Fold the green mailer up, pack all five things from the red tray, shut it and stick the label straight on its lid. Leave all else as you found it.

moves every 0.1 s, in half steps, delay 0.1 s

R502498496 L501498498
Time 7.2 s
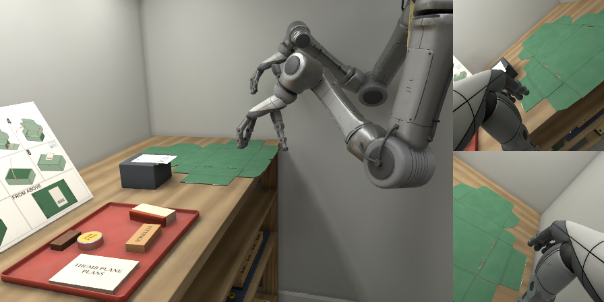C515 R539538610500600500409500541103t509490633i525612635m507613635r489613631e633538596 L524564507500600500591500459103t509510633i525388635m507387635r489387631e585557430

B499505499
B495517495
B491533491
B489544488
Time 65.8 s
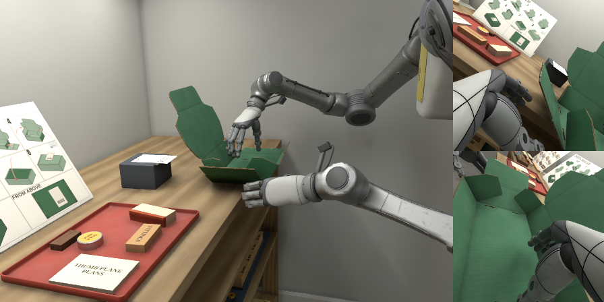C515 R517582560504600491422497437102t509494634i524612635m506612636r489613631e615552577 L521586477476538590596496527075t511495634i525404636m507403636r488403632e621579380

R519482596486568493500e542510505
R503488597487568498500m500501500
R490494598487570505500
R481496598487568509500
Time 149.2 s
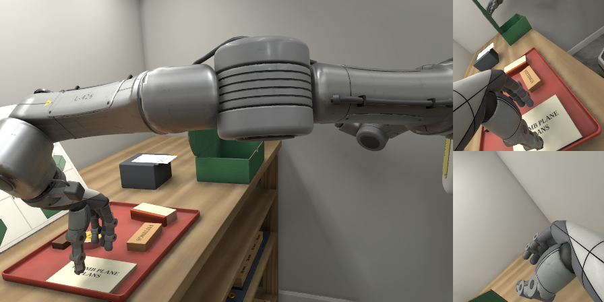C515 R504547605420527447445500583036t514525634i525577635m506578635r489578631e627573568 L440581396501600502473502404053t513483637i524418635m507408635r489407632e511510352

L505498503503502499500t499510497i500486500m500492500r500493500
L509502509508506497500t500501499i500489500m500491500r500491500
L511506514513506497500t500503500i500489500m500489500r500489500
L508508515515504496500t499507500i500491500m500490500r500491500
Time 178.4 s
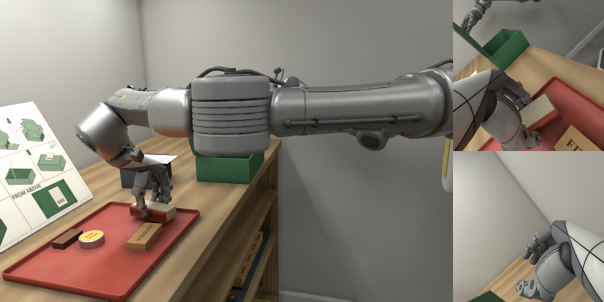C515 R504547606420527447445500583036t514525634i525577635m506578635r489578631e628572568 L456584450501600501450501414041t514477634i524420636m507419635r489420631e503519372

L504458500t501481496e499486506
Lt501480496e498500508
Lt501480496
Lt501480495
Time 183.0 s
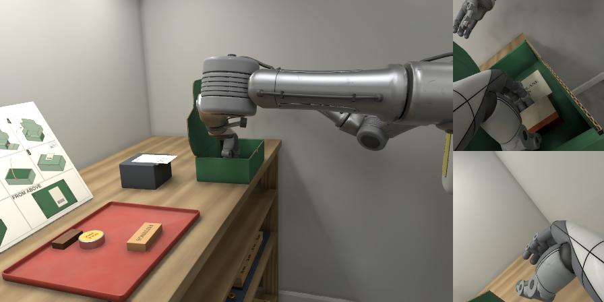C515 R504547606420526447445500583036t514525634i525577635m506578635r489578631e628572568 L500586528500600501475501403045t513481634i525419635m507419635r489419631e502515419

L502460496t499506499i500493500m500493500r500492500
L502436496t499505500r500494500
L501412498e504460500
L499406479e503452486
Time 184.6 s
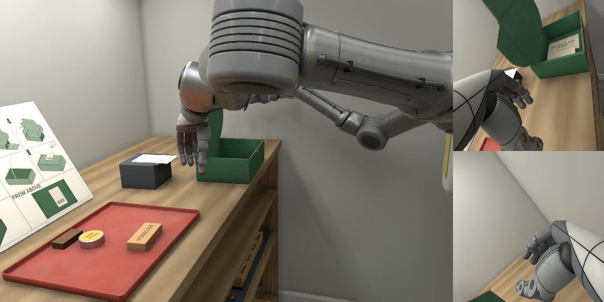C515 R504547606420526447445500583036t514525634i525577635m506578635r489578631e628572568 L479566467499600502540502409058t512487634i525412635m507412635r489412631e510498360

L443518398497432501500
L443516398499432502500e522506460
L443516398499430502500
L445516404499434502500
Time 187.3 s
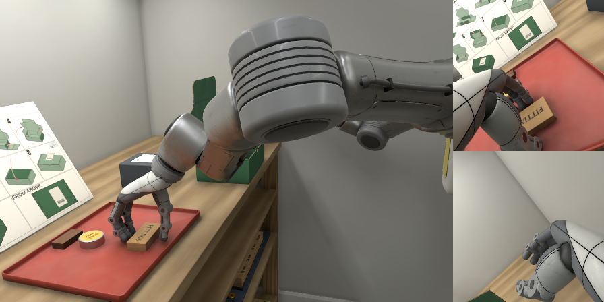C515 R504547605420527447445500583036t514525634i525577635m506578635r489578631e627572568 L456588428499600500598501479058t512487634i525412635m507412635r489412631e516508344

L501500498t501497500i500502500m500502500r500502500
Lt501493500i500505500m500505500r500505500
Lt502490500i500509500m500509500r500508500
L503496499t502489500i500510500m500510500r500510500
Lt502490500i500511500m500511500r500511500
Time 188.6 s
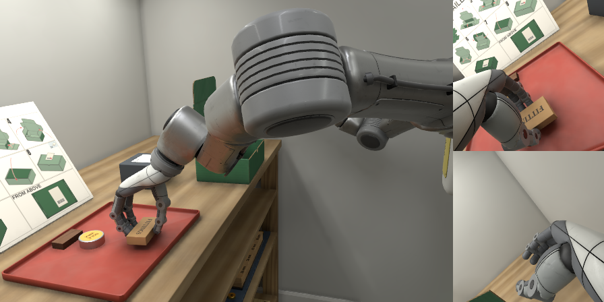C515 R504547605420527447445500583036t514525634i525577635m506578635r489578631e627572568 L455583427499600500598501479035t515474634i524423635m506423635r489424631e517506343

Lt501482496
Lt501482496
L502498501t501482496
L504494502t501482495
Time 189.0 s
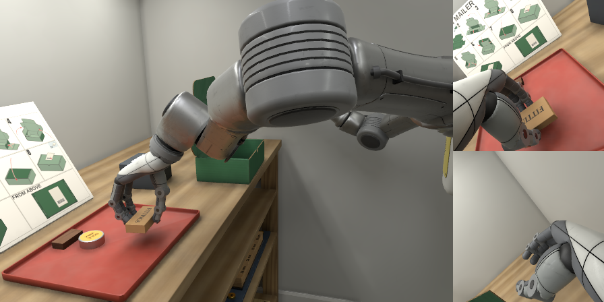C515 R504547606420527447445500583036t514525634i525577635m506578635r489578631e627572568 L456579427499600500598501479035t514475634i524423635m506424635r489424631e518504342

L506472505499504502500t500482495
L511452514499510502500t500482495
L527452540500530500500t500482496
L544466569501550498500t500482496e492488516
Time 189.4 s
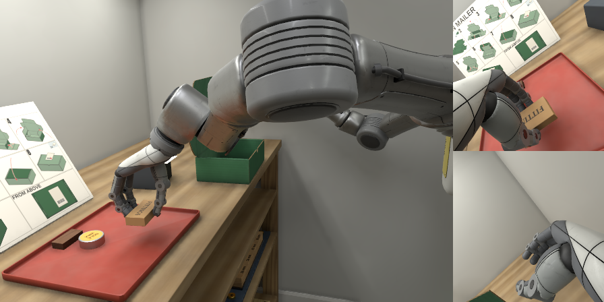C515 R504547605420527447445500583036t514525634i525577635m506578635r489578631e627572568 L456574429498600500597502476035t514475634i524423635m506424635r489424631e518502342

L554474589500564500500t500482496e485488526
L560480596500570500500t500482496e479494534
L562482600500572500500t500482496e474496543
L562482600503574499500t500482495e473492551
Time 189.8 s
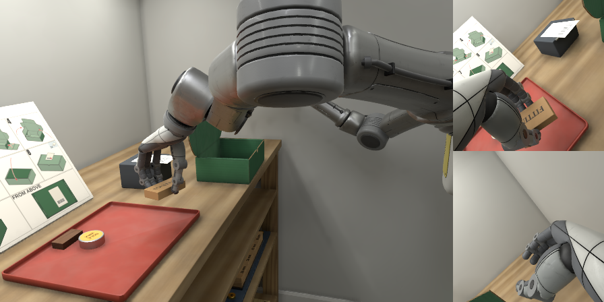C515 R504547606420527447445500583036t514525634i525577635m506578635r489578631e627572568 L467568446499600500578501437035t514475634i524423635m506424635r489424631e516500346

L561482599503574499500t500482495e471486564
L561482599503572499500t500482495
L562482602501572498500t500482496
L562482602500572500500t499482496
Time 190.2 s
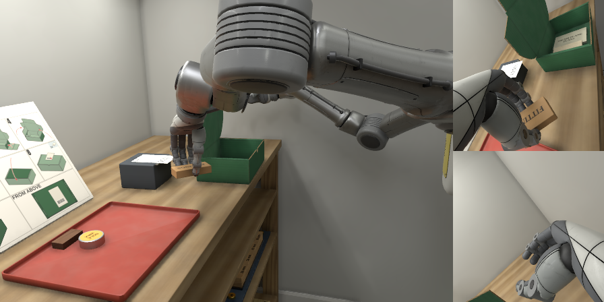C515 R504547606420527447445500583036t514525634i525577635m506578635r489578631e627572568 L479565467499600501534501406035t514475634i524423635m506424635r489424631e511497358

L561482608502568501500t499482496
L557484615503558499500t499482496i500510498
L550488620501542498500t499482495e475514628
L542492623500524500500t499482495e485510631
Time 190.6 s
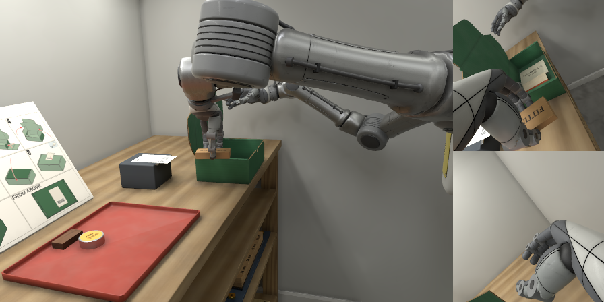C515 R504547606420527447445500583036t514525634i525577635m506578635r489578631e627572568 L492562490500600501485501401035t514475634i524424635m506424635r489424631e504498380

L534494626500510500500t499482495e495512629
L530498624t499482496e504514624
L528498625502500501500t499482496e513512627
L526498624t499482496e522514627
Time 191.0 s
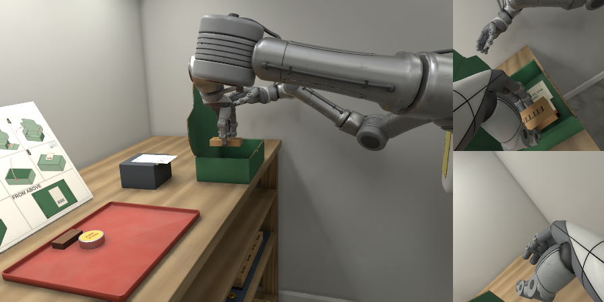C515 R504547606420527447445500583036t514525634i525577635m506578635r489578631e628572568 L500561517501600500474501404035t514475634i525424635m506424635r489424631e502500407

L525506621t499482496e530524626
L525516613t499482496e535532620
L517548575t499482495m500505498e527542582
L508576538t499482495
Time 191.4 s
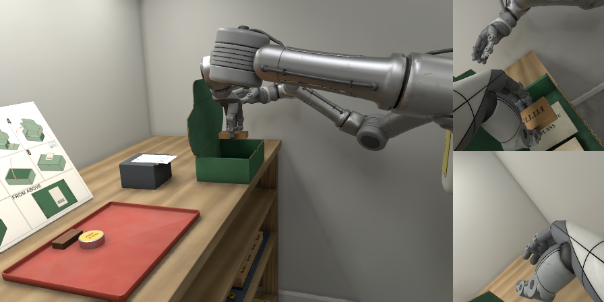C515 R504547606420526447445500583036t514525634i525577635m506578635r489578631e628572568 L505563544501600500473501404035t514475634i525424635m506424635r489424631e508504433

L500586509t499482496
L497584496t499482496
L498566495t499482496
L500544496t499482496e502530510
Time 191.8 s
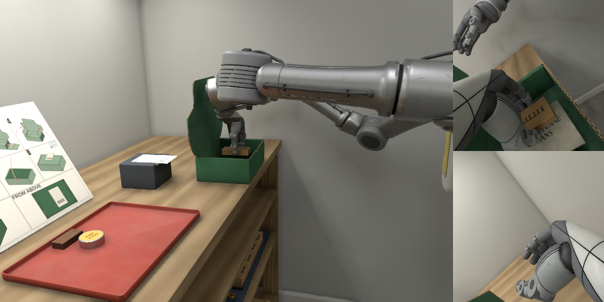C515 R504547606420527447445500583036t514525634i525577635m506578635r489578631e628572568 L506580549501600501473501404035t514475634i525424635m507424635r489424631e510514439

L500522496t499482496e504512506
Lt499482496e503508504
Lt499482495
Lt499482495
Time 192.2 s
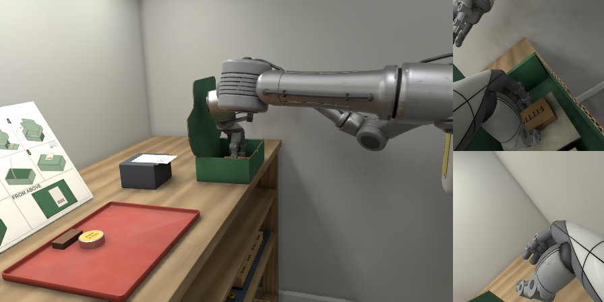C515 R504547606420526447445500583036t514525634i525577635m506578635r489578631e628573568 L506587549501600501474501404035t514475634i525424635m507424635r489424631e510517440

Lt498482496
L501498498t498482496
Lt499491498i499505499m500503499r500501500
L502496496t500499500i500500501m500500501r500500501
L502494496t500501500i500499500m500499500r500499500
hold
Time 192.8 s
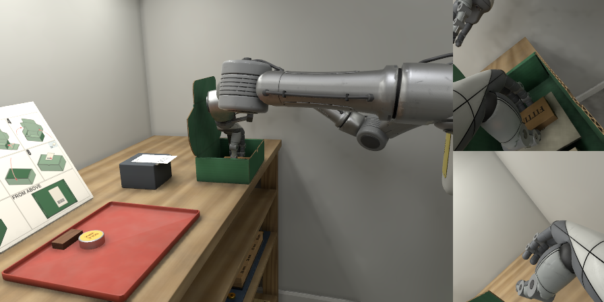C515 R504547606420526447445500583036t514525634i525577635m506578635r489578631e628572568 L506587549501600501474501404036t514476634i525423635m507423635r489423632e510517440

L501494498i500499499m500499499r500499499
L502492496t500501500i500499500m500498500r500498500
L502480496t499505500i500495500m500495500r500495500
L502458496t499507500i500494500m500494500r500492500
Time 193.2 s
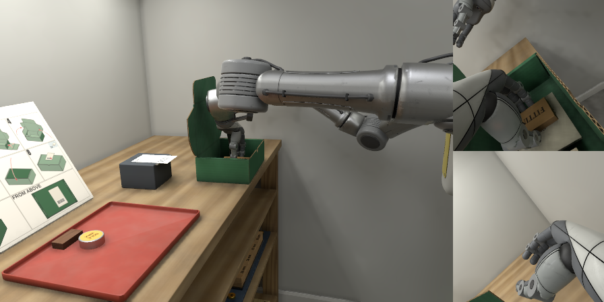C515 R504547606420526447445500583036t514525634i525577635m506578635r489578631e628572568 L506586549501600501474501404039t514477634i525421635m507421635r489422631e510517439

L502430496t499505500m500495500r500494500
L501408494e504454502
L495404473i500499500
L488422434
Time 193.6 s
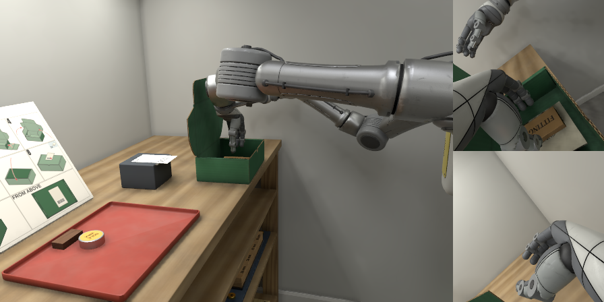C515 R504547606420526447445500583036t514525634i525577635m506578635r489578631e628572568 L506573549500600501474502404051t513483634i525416635m507415635r489415631e510509438

L481452397
L476476377e470480389
L475494370e476486386
L475500370e483494385
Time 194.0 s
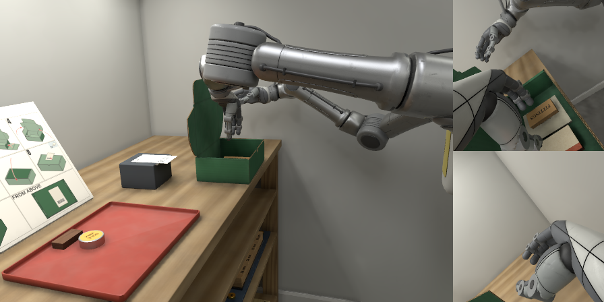C515 R504547606420526447445500583036t514525634i525577635m506578635r489578631e628572568 L502561531500600502474502403052t513484634i525415635m507415635r489415631e504501419

L472502371e490500384
L465504371e497506389
L453506377e502510401
L439510383e506518411
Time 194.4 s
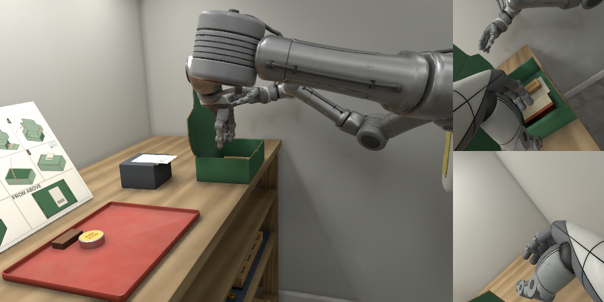C515 R504547606420526447445500583036t514525634i525577635m506578635r489578631e628572568 L496561504500600502474502403052t513484634i525415635m507415635r489415631e502499393

L429510391498502499500e507522428
L419514398e507520445
L413514401e505522458
L412514403498502499500e504520469
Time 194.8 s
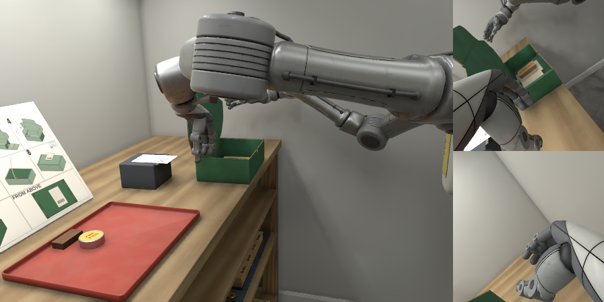C515 R504547606420527447445500583036t514525634i525577635m506578635r489578631e627572568 L481563480500600502473502404052t513484634i525415635m507415635r489415631e504502375

L413512404
L415512405
L413512404
L413512404497502501500e496522505
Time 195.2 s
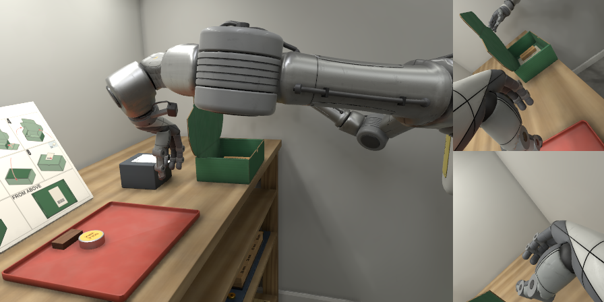C515 R504547606420527447445500583036t514525634i525577635m506578635r489578631e628572568 L462566460500600502472502404052t513484634i525415635m507415635r489415631e505506367

L413514404e491520518
L413514404e488522530
L415512409e484526546
L422510415499502502500e482526565
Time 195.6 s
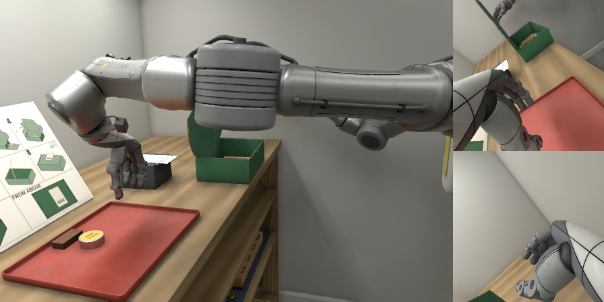C515 R504547606420527447445500583036t514525634i525577635m506578635r489578631e628572568 L443569440501600502471502404052t513484634i525415635m507415635r489415631e504511368

L440520432
L465534458497500501500
L486536480
hold
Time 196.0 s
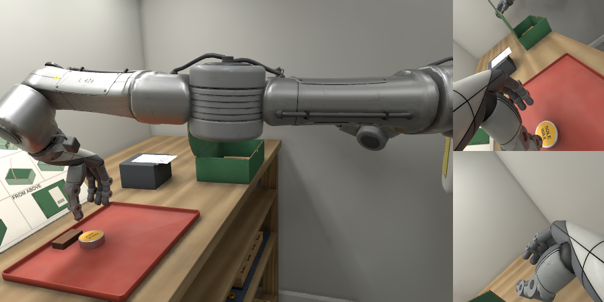C515 R504547605420527447445500583036t514525634i525577635m506578635r489578631e628572568 L429573425501600503470503405052t513484634i525415635m507415635r489415631e501516379

hold
hold
hold
hold
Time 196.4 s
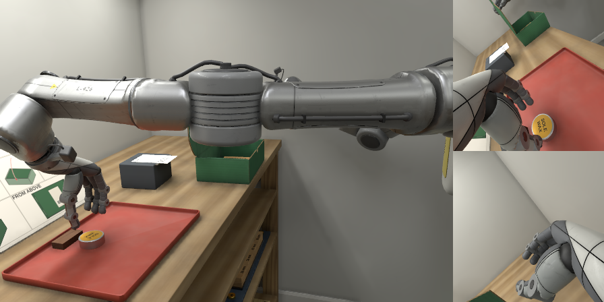C515 R504546605420527447445500583036t514525634i525577635m506578635r489578631e628572568 L428576424500600502470502405052t513484634i525415635m507415635r489415631e501517381

L508498502
hold
hold
hold
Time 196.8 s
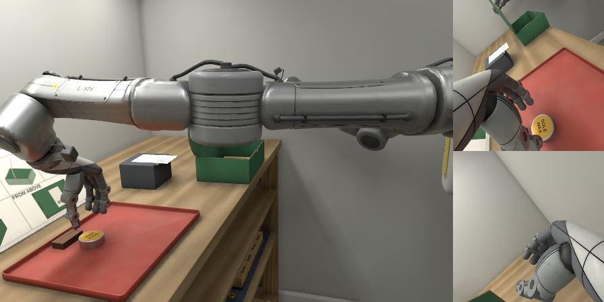C515 R504547605420527447445500583036t514525634i525577635m506578635r489578631e628572568 L428576425500600502470502405052t513484634i525415635m507415635r489415631e501517380

hold
L505510498t499503500i500496500m500496500r500496500
L505522498t499507500i500493500m500493500r500493500
L505530498t499507500i500493500m500493500r500493500
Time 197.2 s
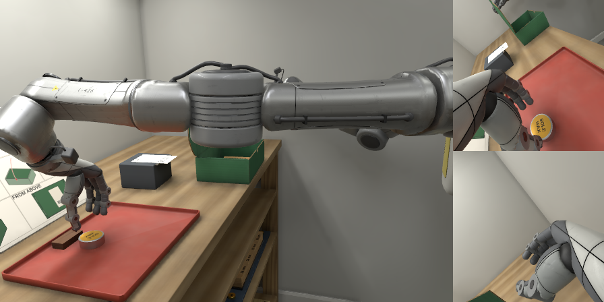C515 R504547606420527447445500583036t514525634i525577635m506578635r489578631e628572568 L429578424500600502470502405056t513485634i525413635m507413635r489412631e501518380

L507532499
L507530499r500498500
L505526498
L504522500
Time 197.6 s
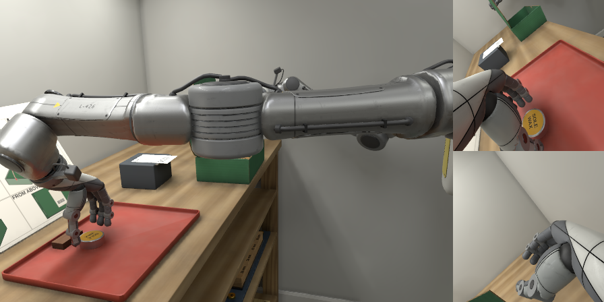C515 R504547605420527447445500583036t514525634i525577635m506578635r489578631e628572568 L429585424500600502470502405067t512491634i525407635m507407635r489407631e501522379

L504516500
L504508500
hold
hold
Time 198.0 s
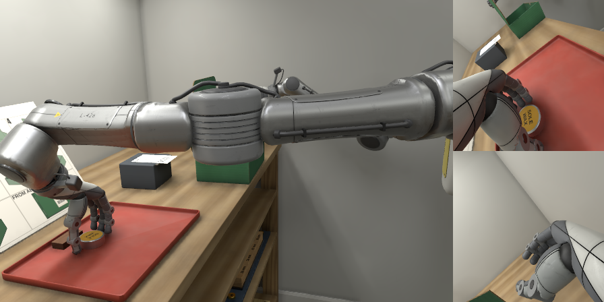C515 R504547605420527447445500583036t514525634i525577635m506578635r489578631e628572568 L429588424500600502470502405067t512491634i525407635m507407635r489406631e501524380

hold
L506498501t501496500i500504500m500503500r500503500
L506500501t501493500i500508500m500507500r500507500
L504498500t502490500i500510500m500510500r500510500
Lt502490500i500511500m500511500r500511500
Lt502490500i500505500m500510500r500510500
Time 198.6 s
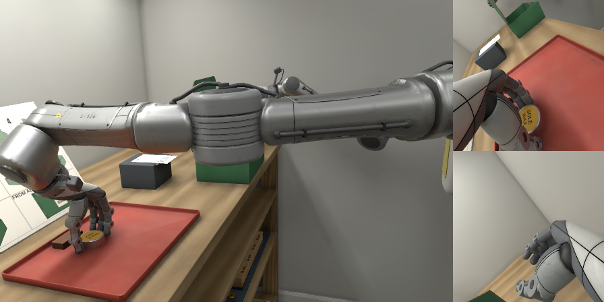C515 R504547605420527447445500583036t514525634i525577635m506578635r489578631e628572568 L429588424500600502470502405054t513485634i525415635m507414635r489413631e501524380

L506498501t500502500i500504500m500501500r500505500
Lt500498500i500501500m500501500r500504500
L504494500t501490498i499505499m500502499
L504486500t501481497i499508499m500505499
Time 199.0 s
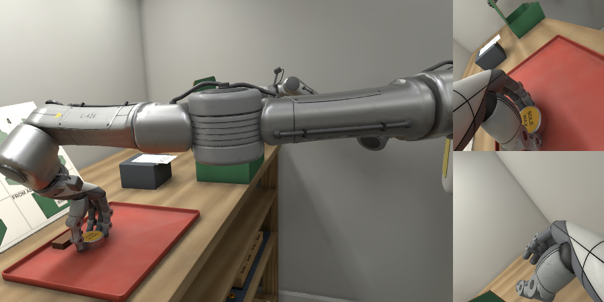C515 R504547605420527447445500583036t514525634i525577635m506578635r489578631e628572568 L429588424500600502470502405046t513482634i525421635m507419635r489422631e501524380

L504474500t501480496i499510498m500506498
L505456498t501480496i499512498m500509498r500501500e499476511
L505444498t501481496i499513498r500503500
L506458501t501481496
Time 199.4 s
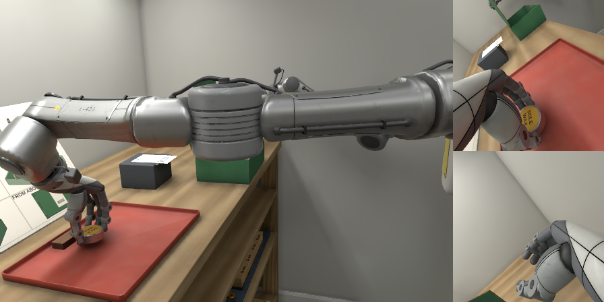C515 R504547605420527447445500583036t514525634i525577635m506578635r489578631e628572568 L429584424500600502470502405042t514479634i525421635m507418635r489424631e501521380

L506484501t501480496
Lt501480496
Lt501480496
L506492501t501480496
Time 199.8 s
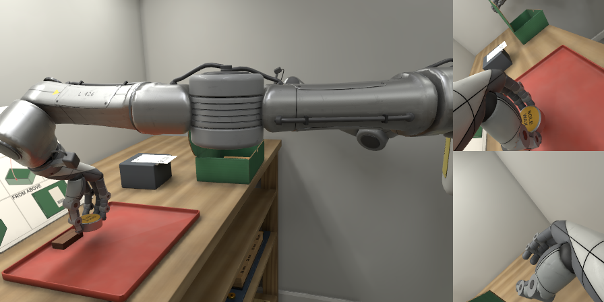C515 R504547606420527447445500583036t514525634i525577635m506578635r489578631e628572568 L429579424500600502470502405042t514479634i525422636m507419635r489427631e501518379

L509472504t501480496
L516454512t501480496
L540454537t501480496
L565464563t501480496
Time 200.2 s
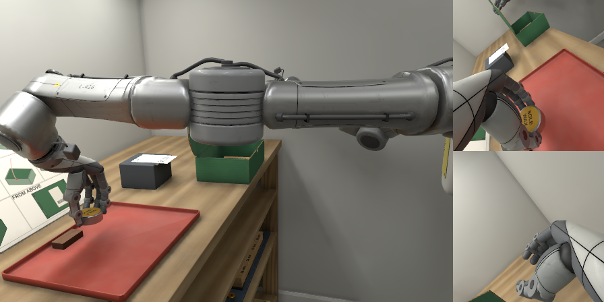C515 R504547605420527447445500583036t514525634i525577635m506578635r489578631e628572568 L430574425500600502470502405042t514479634i525422636m507419635r489427631e502516377

L584476579500498500500t501480496e515472456
L592482590t501480496e511472472
L596484594t501480496e506478487
L595484593503498499500t501480496e504482497
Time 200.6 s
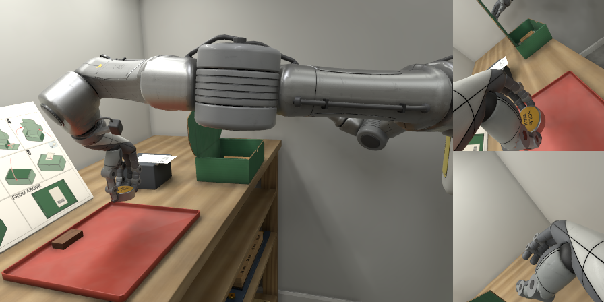C515 R504546605420527447445500583036t514525634i525577635m506578635r489578631e628572568 L445569441500600501471500404042t514479634i525422636m507419635r489427631e505509366

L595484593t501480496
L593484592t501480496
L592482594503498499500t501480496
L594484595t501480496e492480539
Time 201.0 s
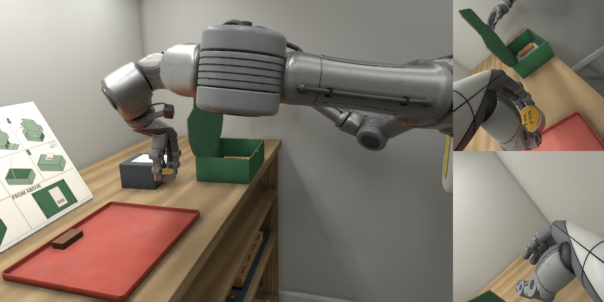C515 R504547606420527447445500583036t514525634i525577635m506578635r489578631e627572568 L467565463500600501472501404042t514479634i525422636m507419635r489427631e505505367

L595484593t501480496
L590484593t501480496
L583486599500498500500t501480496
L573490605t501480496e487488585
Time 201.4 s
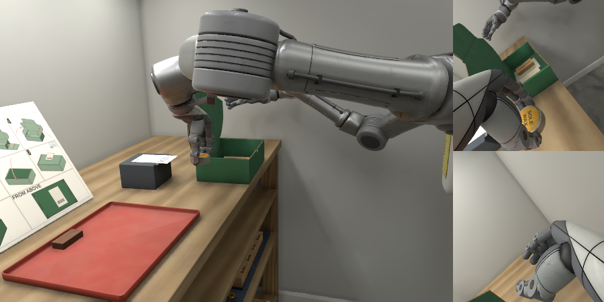C515 R504547606420527447445500583036t514525634i525577635m506578635r489578631e627572568 L487562484500600501473501404041t514479634i525424635m507419636r489426632e503501379

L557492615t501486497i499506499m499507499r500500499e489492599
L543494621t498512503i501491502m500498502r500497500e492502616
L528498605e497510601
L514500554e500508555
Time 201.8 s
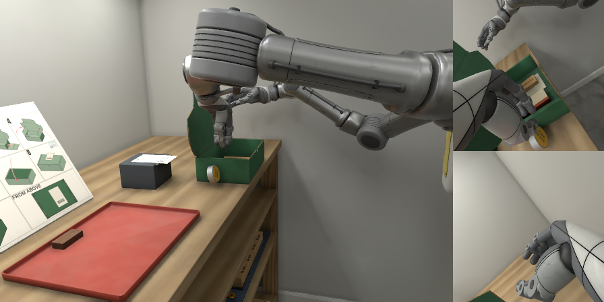C515 R504547606420527447445500583036t514525634i525577635m506578635r489578631e628572568 L497561505500600500474500403015t517461631i524432634m506428634r489426631e502499395

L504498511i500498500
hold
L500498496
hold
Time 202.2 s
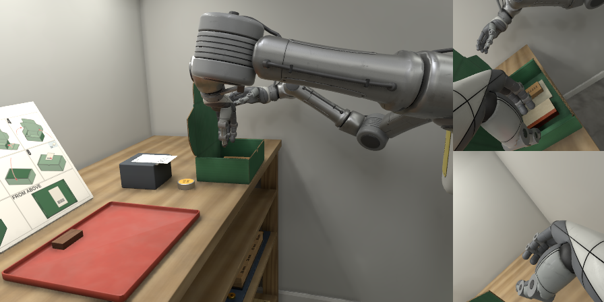C515 R504546606420526447445500583036t514525634i525577635m506578635r489578631e628572568 L499561513500600501474501403033t515474634i525424635m507425636r489424631e502499402

hold
L500498491501492498500t499504500i500496500m500496500r500496500
L496498476504478497500t499507500i500493500m500492500r500493500
L490496462506462496500t498510500i500490500m500490500r500490500
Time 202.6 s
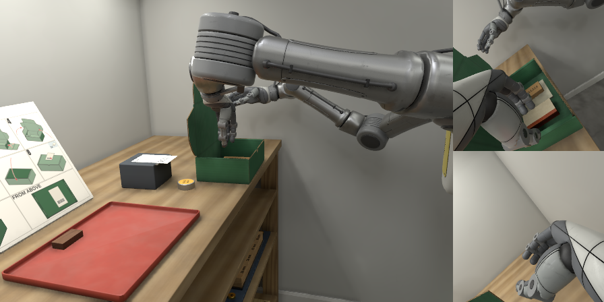C515 R504547606420526447445500583036t514525634i525577635m506578635r489578631e628572568 L499561512501600501476501403035t514475634i525424635m507424636r489423631e502499401

L487496449508448493500t498511500i500490500m500490500r500490500
L486498442509438491500i500492500m500492500r500492500
L486498437512434490500t499505500
L487498436512432488500
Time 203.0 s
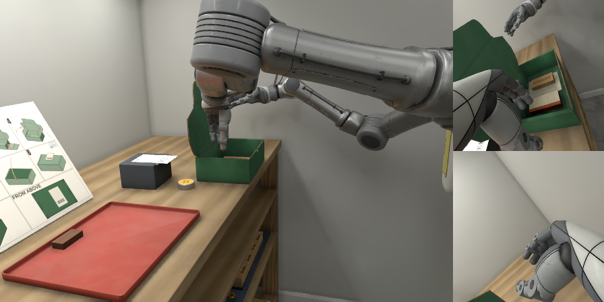C515 R504547606420526447445500583036t514525634i525577635m506578635r489578631e628572568 L496561503504600507513506401059t512487634i525411635m507411636r489411632e503495387

L485500435512430488500
L483502438512428490500
L481504444512428490500
L475510461510428489500
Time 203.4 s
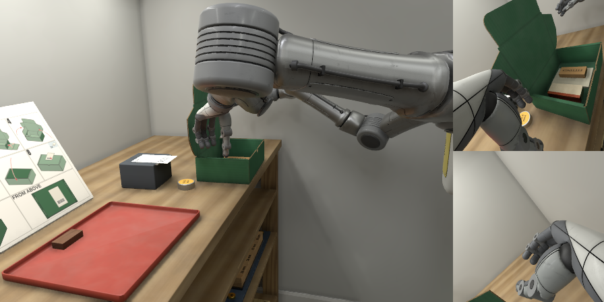C515 R504547606420527447445500583036t514525634i525577635m506578635r489578631e628572568 L492561489504598520566512426063t512489634i525410635m507409636r489409631e505503369

L466522479510428489500e490528520
L460532496509428491500
L457536506509428491500
L454536511509428491500
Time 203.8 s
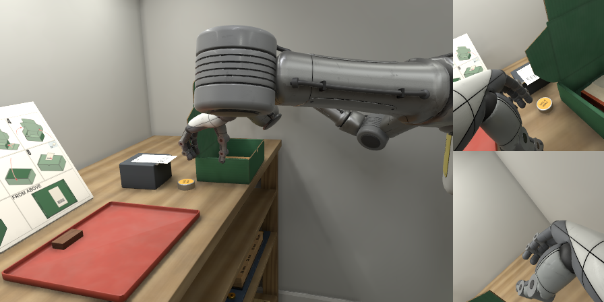C515 R504547606420527447445500583036t514525634i525577635m506578635r489578631e627572568 L485565485500596528593511464063t512489634i525410635m507409636r489409631e504508372

L456538512509430491500e483536572
L460542518509436491500e486536578
L464550529505448494500e490542584
L472550535502466496500e492540574
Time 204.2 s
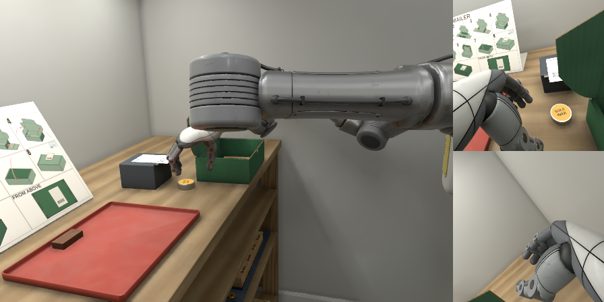C515 R504547606420527447445500583036t514525634i525577635m506578635r489578631e627572568 L475573488492594534599504514063t512489634i525410635m507409636r489409631e500515385

L482542536501484498500e495532560
L492526525
hold
hold
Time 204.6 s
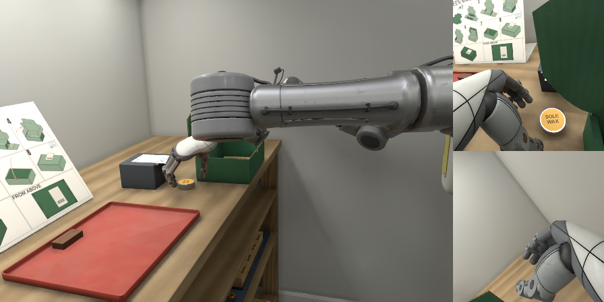C515 R504547606420526447445500583036t514525634i525577635m506578635r489578631e628572568 L470582495489593534596501529063t512489634i525410635m507409636r489409631e499521397

L501498498
hold
L499504506
L498512517500496500500
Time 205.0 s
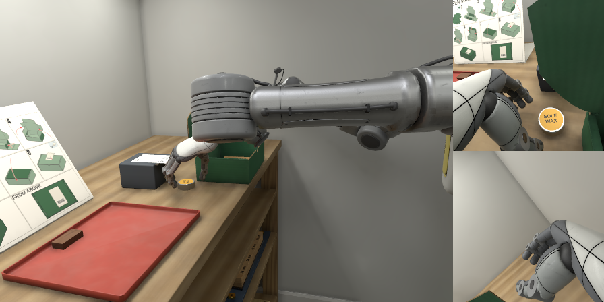C515 R504547606420526447445500583036t514525634i525577635m506578635r489578631e628572568 L470582496488593534596501529063t512489634i525410635m507409636r489409631e500522397

L497518525500494500500
L498518528499494502500
L496516527
L496512522502496501500
